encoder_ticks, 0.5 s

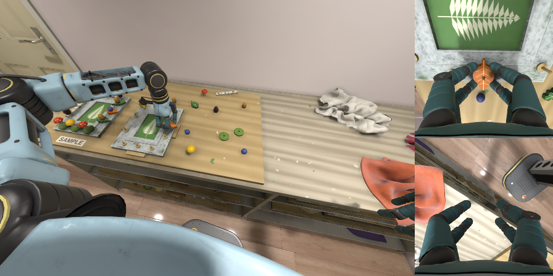R joints 129 106 -114 130 -88 107 74, 312 -400 970, 0 0 -100, -68 74 0, 42, tips 19 -29 131, 19 29 131, -19 29 131, -19 -29 131. L joints 100 66 -107 105 92 -82 -134, 461 310 893, 0 0 -100, 99 13 0, 18, tips 19 17 131, 19 -18 130, -19 -19 131, -19 18 131. Torso joints 652. Base. Head 18 53. Camera 122 23 1344, 57 19 -80, 31 -95 0
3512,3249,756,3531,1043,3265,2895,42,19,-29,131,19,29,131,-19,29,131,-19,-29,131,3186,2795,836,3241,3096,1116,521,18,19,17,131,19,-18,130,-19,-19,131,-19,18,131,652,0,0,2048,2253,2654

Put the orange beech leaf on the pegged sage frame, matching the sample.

3512,3249,756,3530,1043,3265,2895,42,19,-30,131,19,29,131,-19,29,131,-19,-29,131,3186,2794,836,3241,3096,1116,522,29,19,22,131,19,-23,130,-19,-25,131,-19,24,131,652,0,0,2048,2253,2654
